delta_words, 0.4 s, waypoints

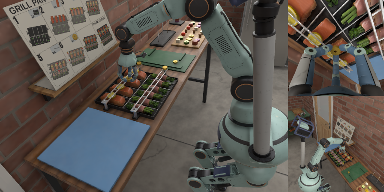R -139 607 922, -8 100 -1, -9 -2 -100, 21, tips 0 -19 146, 15 9 146, -16 9 146. Base. Camera 692, -6 62 78, 100 10 0

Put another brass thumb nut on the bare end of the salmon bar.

R left 62 up 7 near 77 tipaway 4 ccw 46 tipleft 2 close 15t500515493i483487490m517489490 B500500500
